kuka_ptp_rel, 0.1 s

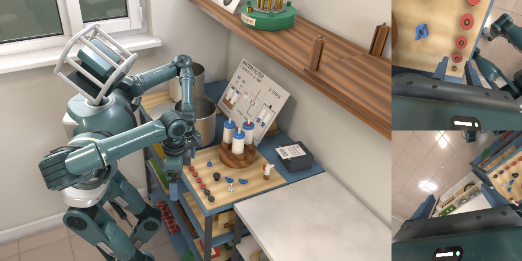R joints -5 127 29 106 -48 97 -149, 346 -333 350, 0 0 -100, 0 100 0, 110. L joints 102 39 -114 126 -92 71 24, 341 129 55, 0 0 -100, -88 -47 0, 40. Torso joints 380. Base. Camera 452 -1111 1108, -5 81 -59, 100 6 0

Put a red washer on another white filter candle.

L: PTP_REL {A1 -0.94, A2 -0.30, A3 -0.49, A4 -0.31, A5 -1.19, A6 -0.54, A7 0.35}
L: GRIP(38.4)
